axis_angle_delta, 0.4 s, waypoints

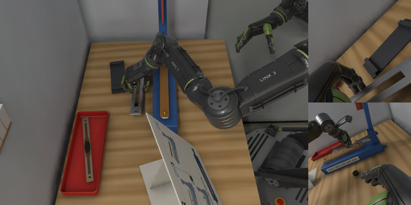R 276 78 132, -34 81 -47, 94 34 -10, 96, tips 15 -12 123, 21 106 124, 4 106 125, -13 107 122, -28 104 102. L 551 423 46, -5 8 -100, -80 -60 -1, 33, tips 15 -21 124, 23 -69 125, 6 -70 125, -10 -41 58, -21 -40 52. Base. Camera 25 915 839, 42 -47 -78, -78 -63 -5

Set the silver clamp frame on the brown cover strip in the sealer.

right position: 0.0 0.0 0.0; rotation: 0.28 -0.96 -0.02 0.1; thumb: 0.0 0.0 0.0
left position: -4.6 -2.0 4.0; rotation: -0.82 -0.53 0.21 3.3; gripper: 1.8; thumb: 0.1 -1.5 -0.3; index: 0.0 0.7 -0.2; middle: 0.0 0.7 -0.3; ring: 0.0 -0.1 -0.1; little: 0.0 0.0 -0.1
base: 0.0 0.0 0.0
